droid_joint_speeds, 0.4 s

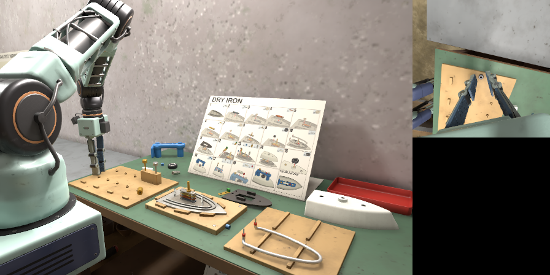R joints -23 56 42 84 -41 57 -44, 405 433 873, 0 0 -100, 86 50 0, 28. Torso joints 369. Base. Camera -108 -480 1204, 75 62 -23, 63 -78 -2

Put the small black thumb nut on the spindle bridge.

[-0.01, 0.01, 0.00, 0.00, 0.00, 0.00, 0.00, 1.00, 0.000, 0.000, 0.000, 0.000]
